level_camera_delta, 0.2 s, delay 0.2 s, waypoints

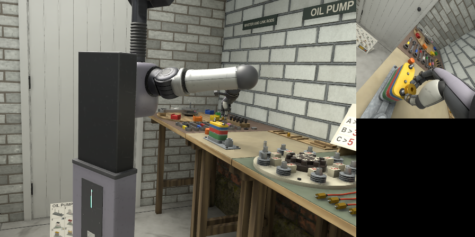R 238 217 1467, 0 100 0, -7 0 100, 22, tips 13 22 104, 20 56 106, 6 57 105, -8 36 47. Base. Camera 1203, 1 16 99, 100 -6 0

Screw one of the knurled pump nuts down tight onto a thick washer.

R499504500500501500486t501512497i499494498m500495498r500499501 B500500500
